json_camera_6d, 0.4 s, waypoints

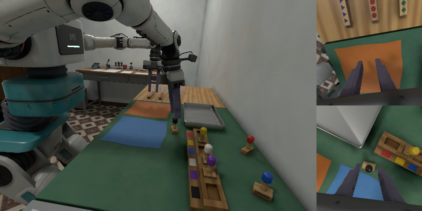R 69 27 616, 12 93 36, 17 34 -93, 46. L -30 -91 927, -8 99 15, 99 10 -14, 32. Base. Camera 1094, 5 -94 -34
{"right": {"position": [0.069, 0.027, 0.616], "rotation": [0.977, -0.176, 0.118, 0.173, 0.337, -0.926], "gripper": 0.046}, "left": {"position": [-0.030, -0.091, 0.927], "rotation": [0.153, -0.138, 0.979, 0.985, 0.098, -0.140], "gripper": 0.032}, "base": [0.000, 0.000, 0.000]}

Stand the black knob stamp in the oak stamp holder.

{"right": {"position": [0.069, 0.051, 0.625], "rotation": [0.977, -0.175, 0.119, 0.173, 0.338, -0.925], "gripper": 0.046}, "left": {"position": [-0.030, -0.091, 0.928], "rotation": [0.153, -0.138, 0.979, 0.985, 0.098, -0.140], "gripper": 0.032}, "base": [0.000, 0.000, 0.000]}
